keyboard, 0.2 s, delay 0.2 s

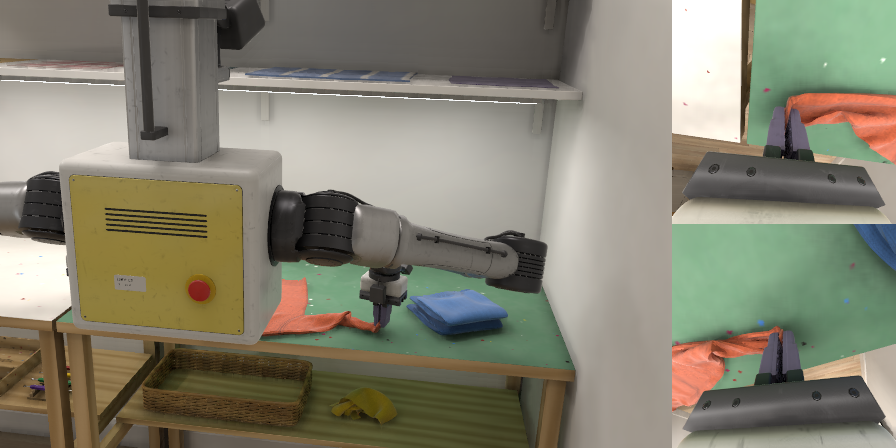R 122 641 1390, 0 100 0, 91 0 -40, 3. L -564 641 1492, 0 100 0, 100 0 -9, 5. Base. Camera 1456, 1 29 96, 100 -3 0

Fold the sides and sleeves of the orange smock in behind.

R> d3 r5 w20 q7 x3 L> d4 r5 w19 e5
